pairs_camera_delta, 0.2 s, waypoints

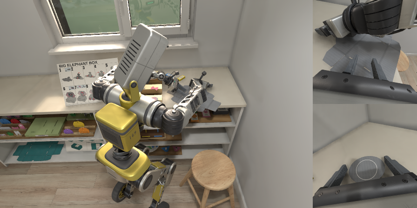R 372 -164 1507, 54 -12 83, 81 36 -47, 110. L 201 -89 1409, 81 52 27, -20 67 -71, 40. Base. Camera 923, -5 -74 -67

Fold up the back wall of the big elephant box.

R: position x=+0 y=+2 z=+1 rotation rx=-0.2 ry=-0.5 rz=-0.3 grip=-10 | L: position x=+16 y=+22 z=+9 rotation rx=-1.3 ry=+1.0 rz=-3.3 grip=-10 | base forward=+0 left=+0 turn_left=+0.0
